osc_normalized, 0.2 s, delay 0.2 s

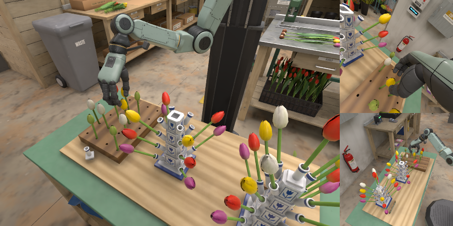R 572 -312 1002, -3 3 -100, 100 0 -3, 42, tips 19 26 149, 30 87 150, 8 87 150, -13 48 80. Camera 1029 113 1431, -68 -32 -66, -41 91 -2

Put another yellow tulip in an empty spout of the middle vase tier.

[0.001, 0.000, -0.070, 0.000, 0.000, 0.000, 0.43, 0.007, 0.010, 0.000, 0.000, 0.013, 0.000, 0.000, 0.006, 0.000, 0.000, 0.000, -0.007]
